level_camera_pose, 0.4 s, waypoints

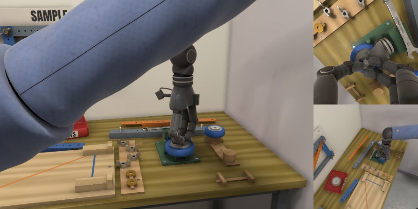R 74 364 778, 1 100 -1, 46 1 89, 4, tips 0 -16 159, 15 16 161, -15 5 156. Base. Camera 434, -1 30 95, 100 2 0
R518591444501600499546501589004t500500500i500500500m500500500 B500500500

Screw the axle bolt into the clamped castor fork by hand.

R519591446500600499477502597015t500496500i500502499m500512503
